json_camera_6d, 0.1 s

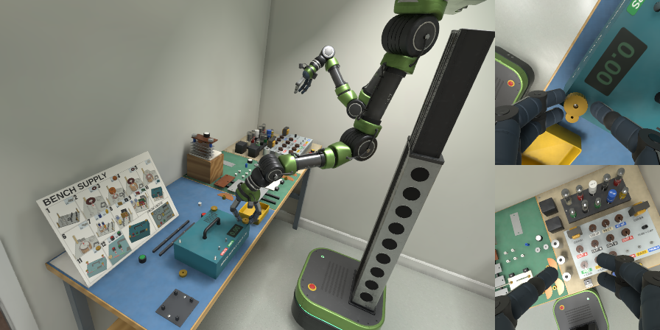R 297 -429 1567, -40 70 59, 66 -24 72, 42, tips 0 -30 145, 12 29 147, -12 29 146. L -9 203 1036, -9 89 45, -100 -7 -6, 27, tips 0 23 145, 12 -21 146, -12 -22 146. Base. Camera 1556, 9 -88 -46
{"right": {"position": [0.297, -0.429, 1.567], "rotation": [-0.644, -0.672, 0.366, 0.655, -0.236, 0.718], "gripper": 0.042, "thumb": [0.000, -0.030, 0.145], "index": [0.012, 0.029, 0.147], "middle": [-0.012, 0.029, 0.146]}, "left": {"position": [-0.009, 0.203, 1.036], "rotation": [0.023, 0.458, -0.889, -0.996, -0.070, -0.062], "gripper": 0.027, "thumb": [0.000, 0.023, 0.145], "index": [0.012, -0.021, 0.146], "middle": [-0.012, -0.022, 0.146]}, "base": [0.000, 0.000, 0.000]}

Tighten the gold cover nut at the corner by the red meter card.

{"right": {"position": [0.298, -0.429, 1.566], "rotation": [-0.643, -0.672, 0.366, 0.655, -0.236, 0.718], "gripper": 0.042, "thumb": [0.000, -0.030, 0.145], "index": [0.012, 0.029, 0.147], "middle": [-0.012, 0.029, 0.146]}, "left": {"position": [-0.008, 0.205, 1.038], "rotation": [0.023, 0.458, -0.889, -0.996, -0.070, -0.061], "gripper": 0.028, "thumb": [0.000, 0.022, 0.145], "index": [0.012, -0.021, 0.146], "middle": [-0.012, -0.022, 0.146]}, "base": [0.000, 0.000, 0.000]}
